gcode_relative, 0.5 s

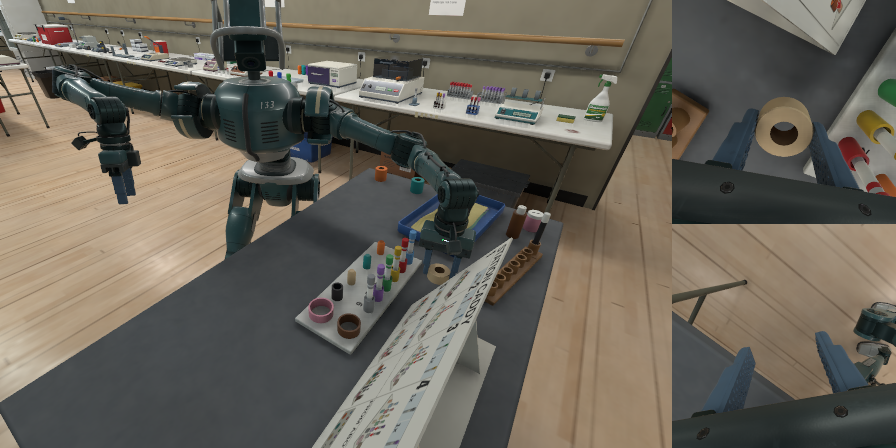R 427 -243 913, 18 0 -98, -92 -35 -17, 60. L 510 561 806, 0 0 -100, -31 -95 -1, 49. Base. Camera 1140 371 1333, -83 -8 -55, -10 99 1

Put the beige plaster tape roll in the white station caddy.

T2 G91 G1 X-3.1 Y-4.1 Z45.3 A-0.4 B-0.2 C1.0 S47.6
